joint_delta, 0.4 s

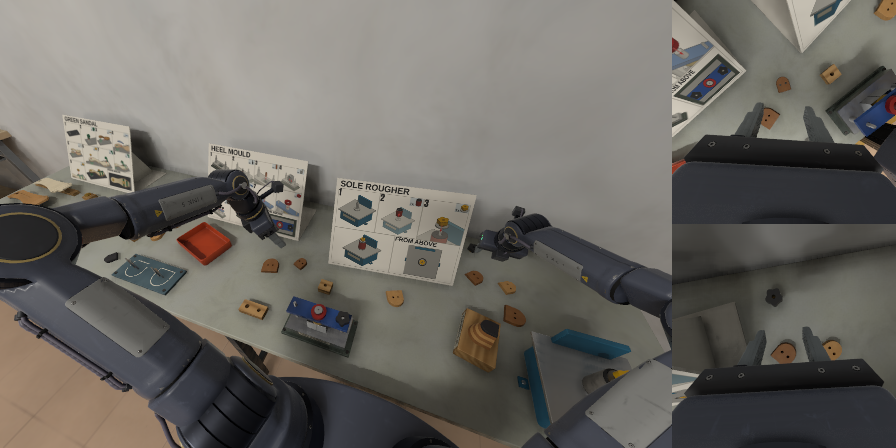R joints 27 49 35 77 113 -45 35, 661 -295 97, 45 -4 -89, -9 -100 0, 52. L joints 71 26 67 101 148 -56 -43, 456 335 178, 24 -25 -94, -72 -70 0, 58. Torso joints 515. Base. Camera 50 25 711, 67 21 -71, 30 -95 0

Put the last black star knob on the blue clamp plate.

R477582498405479525448500 L501499501501501500499500 B500500500
